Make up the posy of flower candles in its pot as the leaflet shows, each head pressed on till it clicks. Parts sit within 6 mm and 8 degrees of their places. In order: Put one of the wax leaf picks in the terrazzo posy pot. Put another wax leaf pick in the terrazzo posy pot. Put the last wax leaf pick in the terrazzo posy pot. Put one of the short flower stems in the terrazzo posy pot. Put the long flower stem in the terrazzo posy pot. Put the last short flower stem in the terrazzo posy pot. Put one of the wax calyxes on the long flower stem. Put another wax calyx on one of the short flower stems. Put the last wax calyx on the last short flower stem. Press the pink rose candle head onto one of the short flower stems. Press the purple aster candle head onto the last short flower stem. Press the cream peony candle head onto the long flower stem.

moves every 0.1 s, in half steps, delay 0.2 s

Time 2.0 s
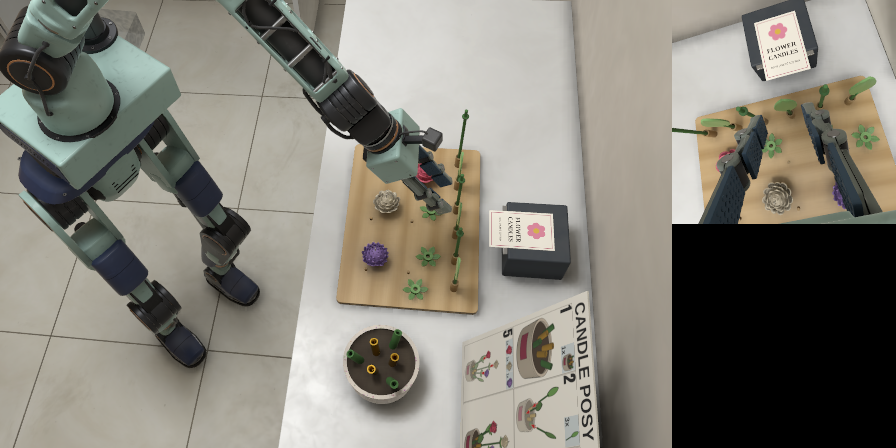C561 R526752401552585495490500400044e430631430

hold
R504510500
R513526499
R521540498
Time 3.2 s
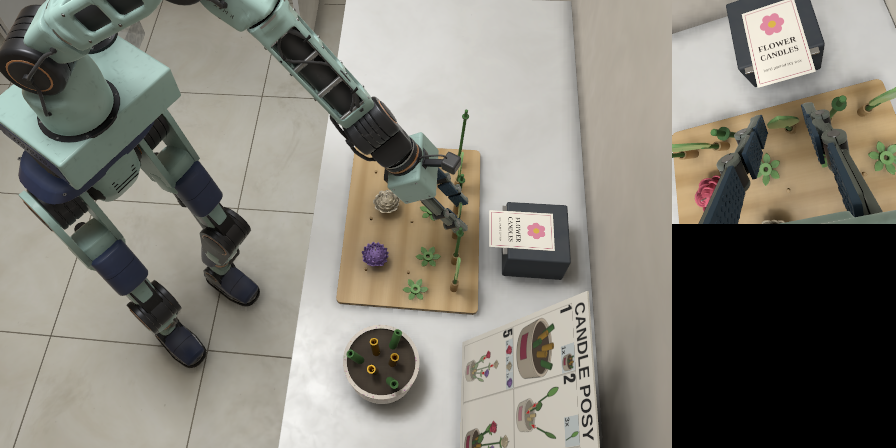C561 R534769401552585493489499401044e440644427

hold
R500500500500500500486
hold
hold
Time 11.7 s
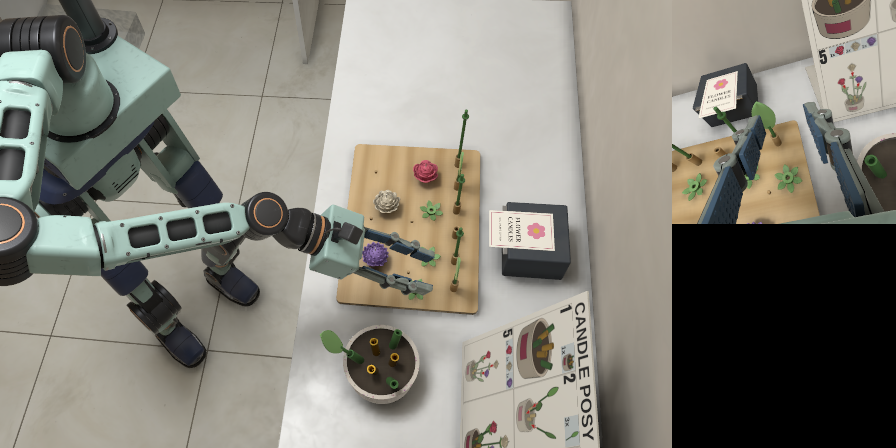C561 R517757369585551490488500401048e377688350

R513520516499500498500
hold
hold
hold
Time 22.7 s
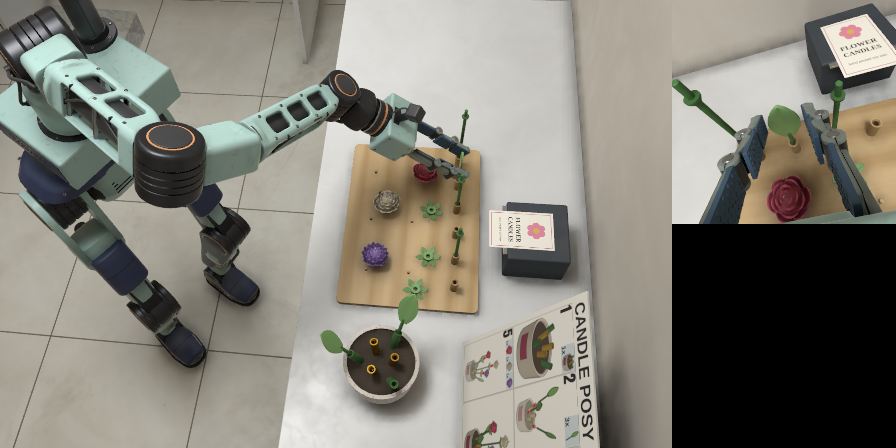C561 R537769429578562491489500401043e430685376

hold
R500500500500500500487
hold
hold
hold
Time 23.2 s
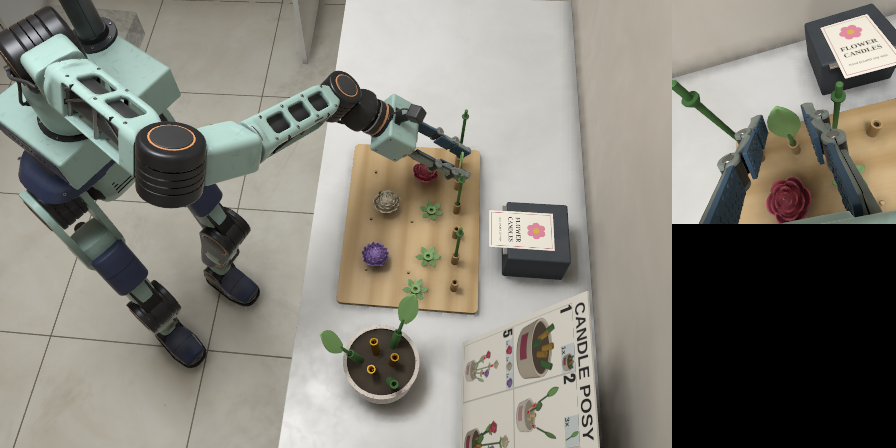C561 R537769429578562491489500401040e430685376

R500498500
R500482500
R500462500
R499446498
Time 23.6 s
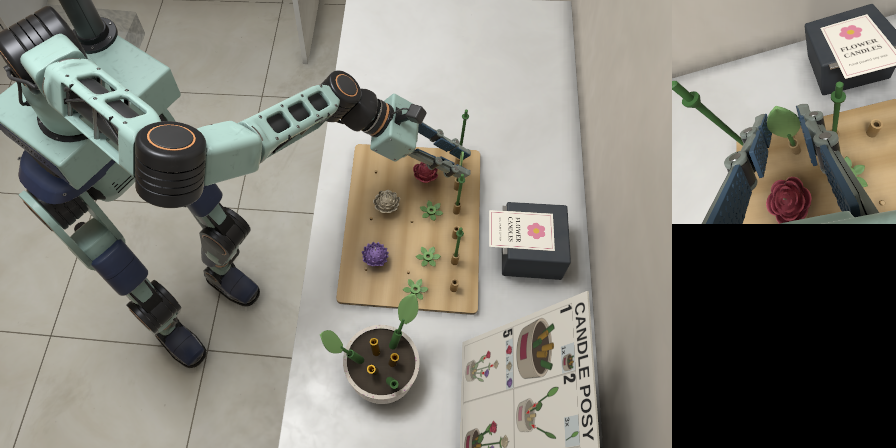C561 R537769429578562491489500401033e430685376

R499440496500502500500
R485438482501506502500
R468442463503512503500e463452482
R451454440507520506500e451458474
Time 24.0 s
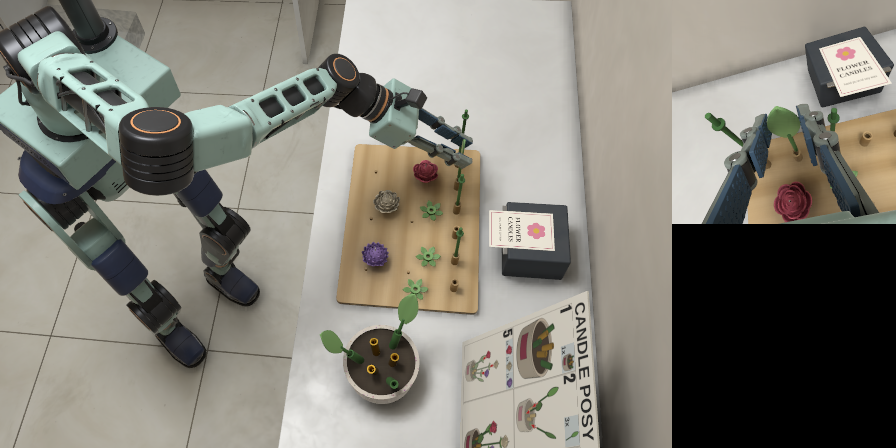C561 R537758428578562491489500401033e428677376

R439470427507524508500e446462472
R435478422507526508500e442464471
R434480419507526508500e441466476
R435480416506528509500e440466478
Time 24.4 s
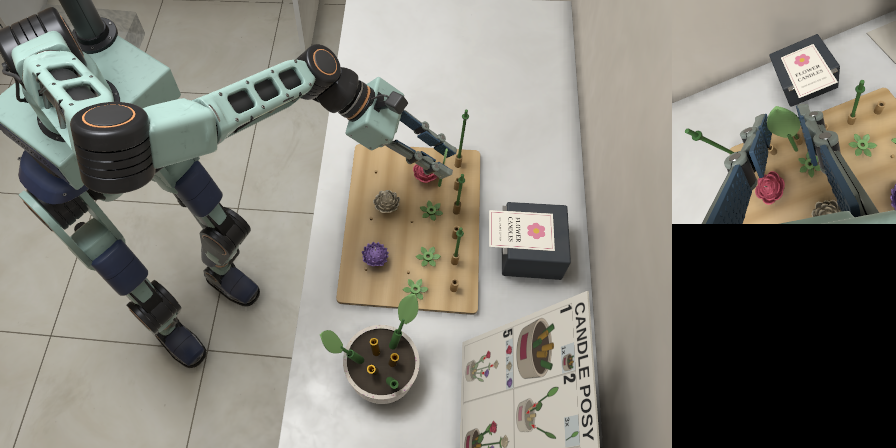C561 R527748417574566484476503403033e418667371

R436482413506528510500
R444486412508528510500
R451488407508528510500
R459492400508528510500e451484489
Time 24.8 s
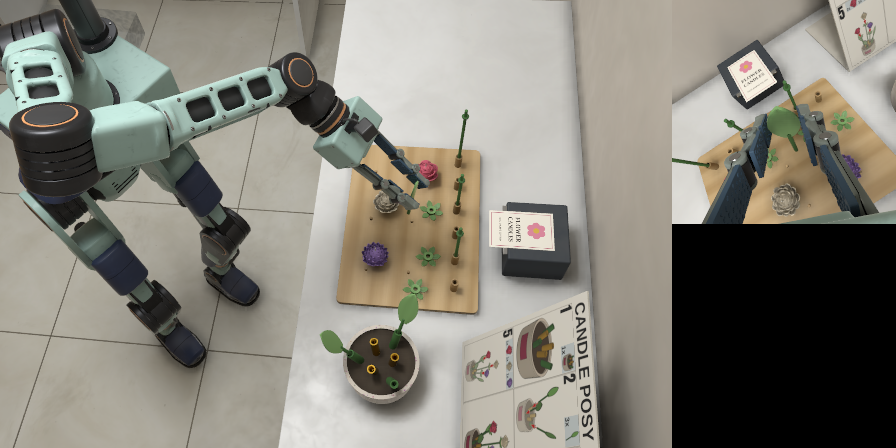C561 R513744399565571473457505410033e405660365

R467494399506526510500e459492488
R474496396506526510500e471496492
R483498395506526510500e480500493
R488502393506524510500e491508493
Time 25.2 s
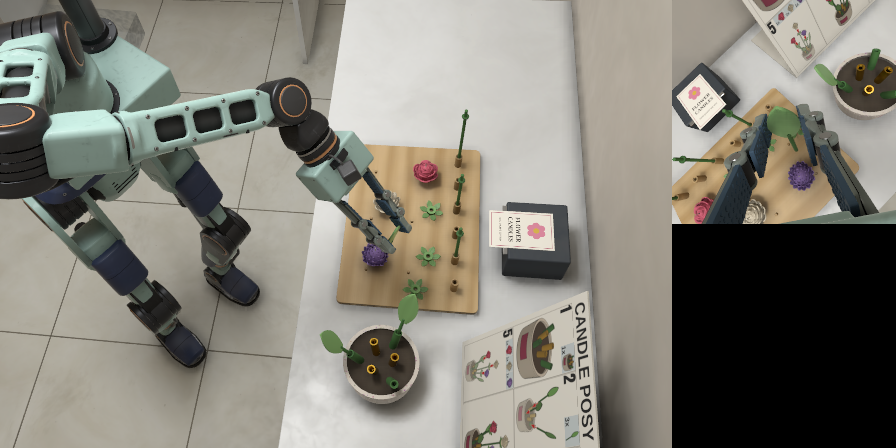C561 R504742378554577466439507421033e394656363

R495506394506524510500e502514495
R502508396506524510500e513522495
R507510396506522509500
R509510396506522509500
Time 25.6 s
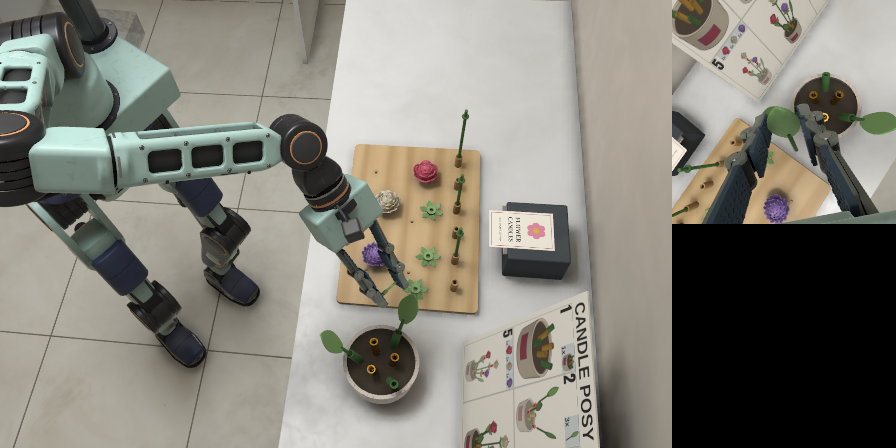C561 R501742355540583461425505434033e392657361

R508510394506522509500
R509508398506522509500
R507508403505520507500
R507506418503518507500
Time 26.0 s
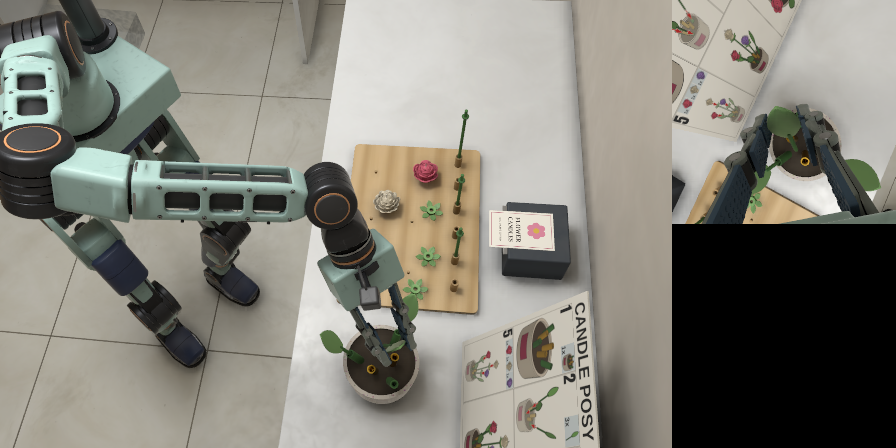C561 R503745329526588461414502449033e398664360

R505506436502514506500
R505502468
R500500489
hold
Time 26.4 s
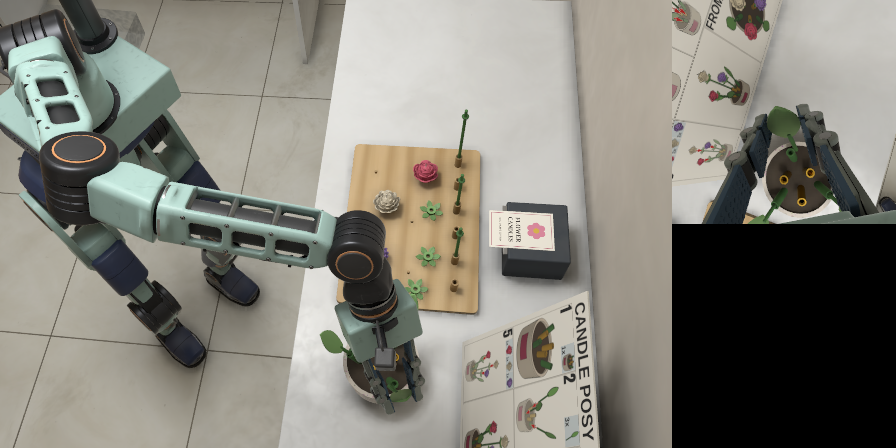C561 R504747313516591462409499459033e408671363

hold
R507506506
R513512510497500499500
R513516512
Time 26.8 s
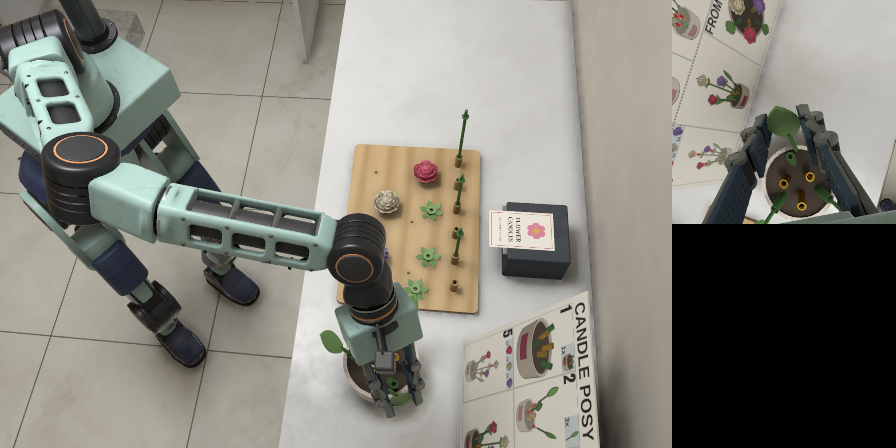C561 R505747313517591461409499459033e408672363

R511516511
R506512509
R500512506
R498512505
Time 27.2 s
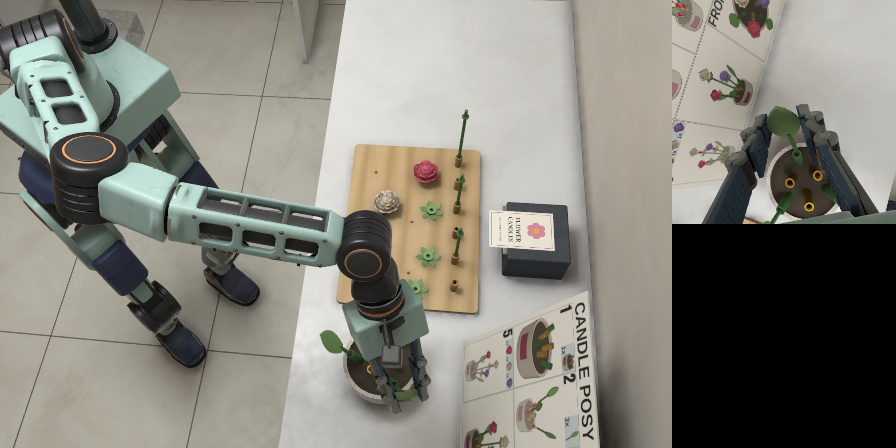C561 R507750315517590460409499459033e410673363

R498512505
R497516508
R497518508e491514493
R498514505e496510495
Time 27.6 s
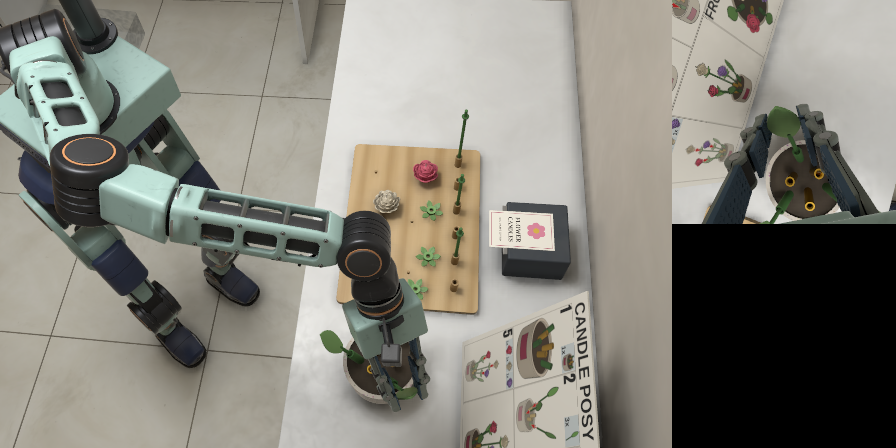C561 R507752317517590460409499459033e410674363

hold
hold
hold
R498510505
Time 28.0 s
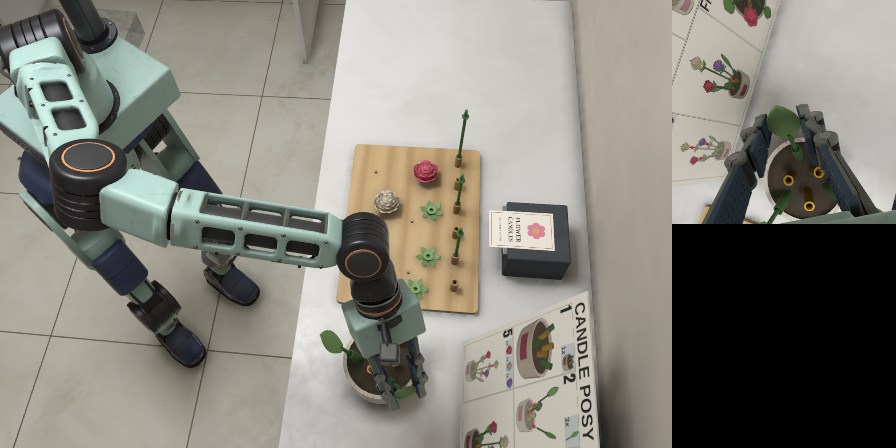C561 R506755318517590460409499459033e409675362

R495522510
R495526510
R495522510
hold
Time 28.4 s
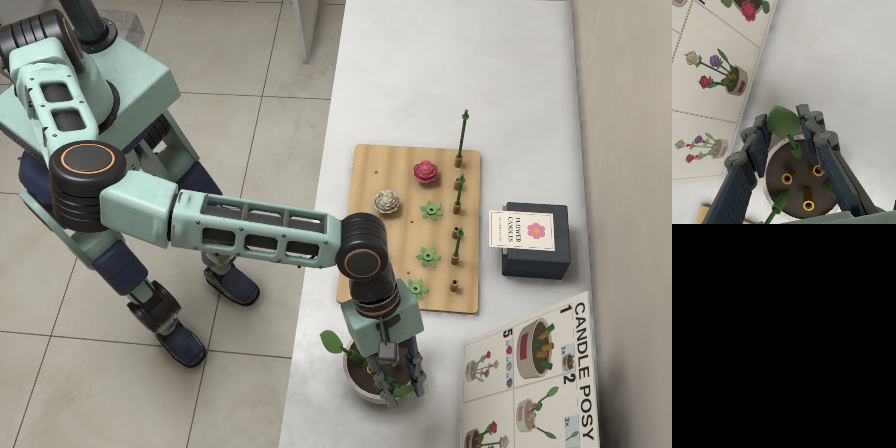C561 R506758319517590460409499459033e409676362

R497506503
R499508503
hold
R499508503503500501515
hold
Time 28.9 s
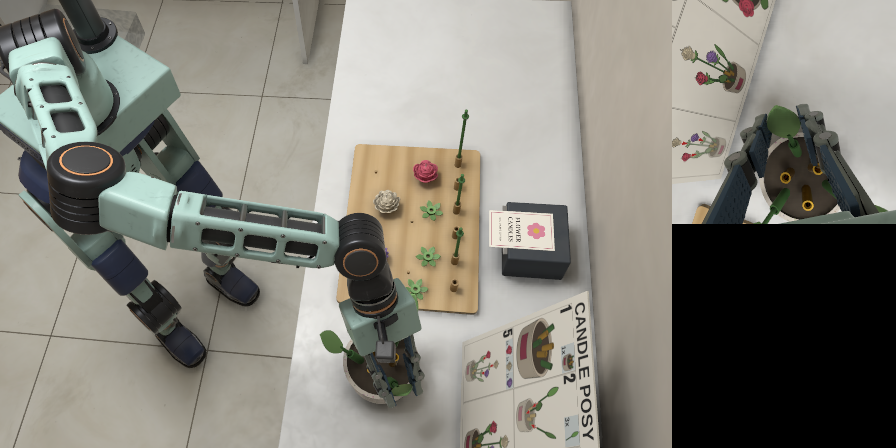C561 R505759320518590460409499459033e408676361

hold
hold
hold
hold
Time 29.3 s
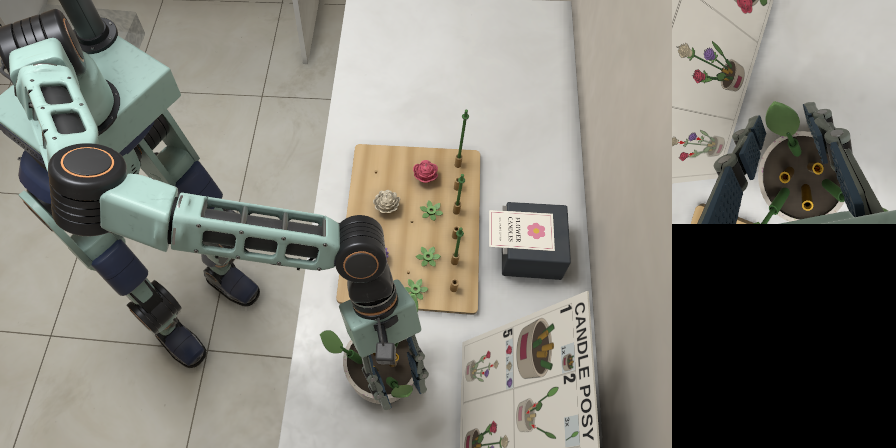C561 R505760320517590461409500459048e408676361

R497482508
R494462517
R491448527497498499500
R494446539498494501500
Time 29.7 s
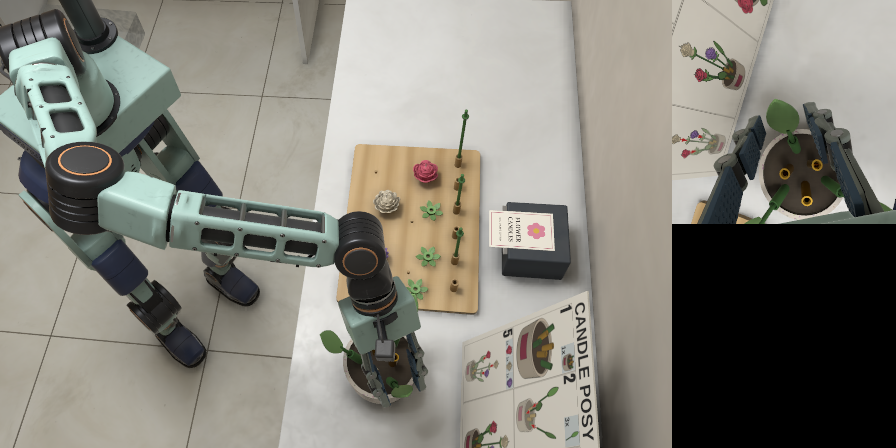C561 R505759321517590461409499459048e408675361

R502452561500484500500
R516462584499474498500e479470502
R521472597497466497500e481476501
R523480598497464497500
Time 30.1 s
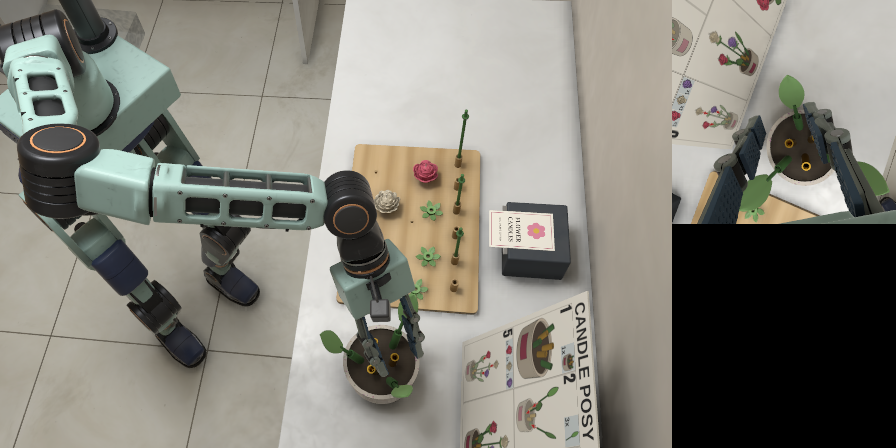C561 R504747332521590461413500451048e404666362

R528488599499464496500
R530496598499464496500
R534508598496464495500e508502503
R535520596494464491500e513512501
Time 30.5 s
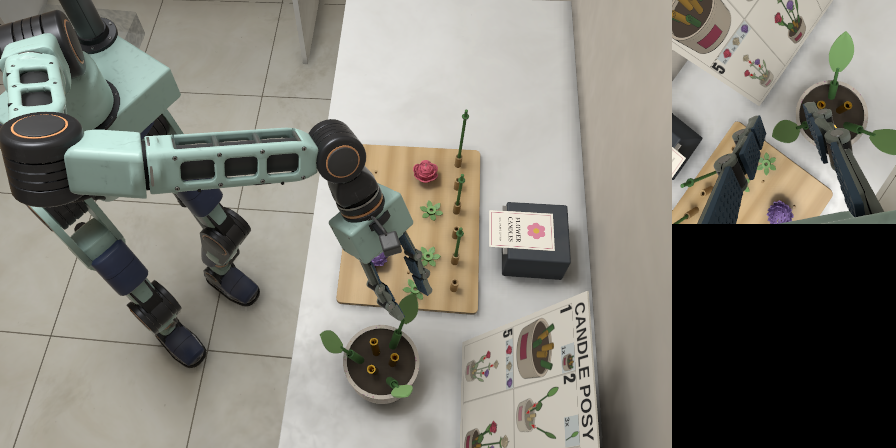C561 R509743351532588465426500433048e401661363

R540538592494464491500e522522500
R542550585494466490500e528530500
R543560578494468490500e532540500
R540560570493472488500e530544501
